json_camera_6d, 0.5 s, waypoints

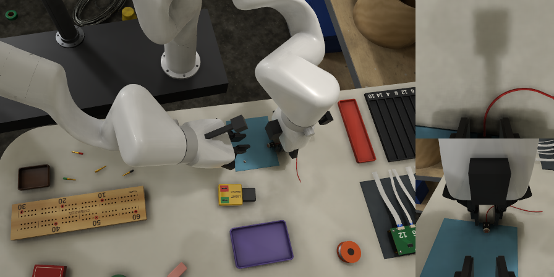R 67 11 771, 74 -1 67, 30 90 -32, 20. L 183 4 850, -6 35 93, 30 90 -32, 27. Camera 814, 6 -35 -93
{"right": {"position": [0.067, 0.011, 0.771], "rotation": [0.601, -0.438, -0.668, 0.300, 0.899, -0.320], "gripper": 0.020}, "left": {"position": [0.183, 0.004, 0.850], "rotation": [0.952, -0.261, 0.162, 0.301, 0.900, -0.317], "gripper": 0.027}}

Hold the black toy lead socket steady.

{"right": {"position": [0.067, 0.011, 0.771], "rotation": [0.601, -0.438, -0.668, 0.300, 0.899, -0.319], "gripper": 0.020}, "left": {"position": [0.183, 0.005, 0.851], "rotation": [0.951, -0.262, 0.162, 0.302, 0.899, -0.318], "gripper": 0.000}}
